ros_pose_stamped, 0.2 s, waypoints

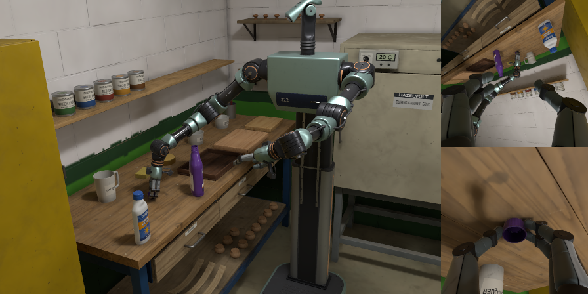R 412 -644 26, 19 -17 -97, 67 74 0, 33, tips 0 -26 145, 12 23 147, -12 24 147. L 622 -40 367, -30 -80 -51, 82 -49 28, 68, tips 0 43 146, 12 -42 147, -12 -42 147. Camera 1876 536 947, -82 -45 -35, -46 89 -4
right_pose: {position: {x: 0.4123, y: -0.6443, z: 0.0265}, orientation: {x: 0.358, y: 0.925, z: -0.047, w: 0.120}}
right_gripper: {position: 0.0327}
right_thumb: {thumb_x: 0.0000, thumb_y: -0.0264, thumb_z: 0.1454}
right_index: {index_x: 0.0115, index_y: 0.0232, index_z: 0.1465}
right_middle: {middle_x: -0.0115, middle_y: 0.0237, middle_z: 0.1468}
left_pose: {position: {x: 0.6222, y: -0.0399, z: 0.3666}, orientation: {x: 0.788, y: 0.368, z: -0.353, w: 0.345}}
left_gripper: {position: 0.0676}
left_thumb: {thumb_x: 0.0000, thumb_y: 0.0426, thumb_z: 0.1457}
left_index: {index_x: 0.0115, index_y: -0.0421, index_z: 0.1466}
left_middle: {middle_x: -0.0115, middle_y: -0.0422, middle_z: 0.1465}

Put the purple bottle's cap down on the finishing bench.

right_pose: {position: {x: 0.4124, y: -0.6441, z: 0.0266}, orientation: {x: 0.358, y: 0.925, z: -0.047, w: 0.120}}
right_gripper: {position: 0.0352}
right_thumb: {thumb_x: 0.0000, thumb_y: -0.0284, thumb_z: 0.1454}
right_index: {index_x: 0.0115, index_y: 0.0257, index_z: 0.1465}
right_middle: {middle_x: -0.0115, middle_y: 0.0262, middle_z: 0.1468}
left_pose: {position: {x: 0.6236, y: -0.0351, z: 0.3601}, orientation: {x: 0.818, y: 0.274, z: -0.307, w: 0.402}}
left_gripper: {position: 0.0559}
left_thumb: {thumb_x: 0.0000, thumb_y: 0.0325, thumb_z: 0.1446}
left_index: {index_x: 0.0115, index_y: -0.0336, index_z: 0.1460}
left_middle: {middle_x: -0.0115, middle_y: -0.0336, middle_z: 0.1460}
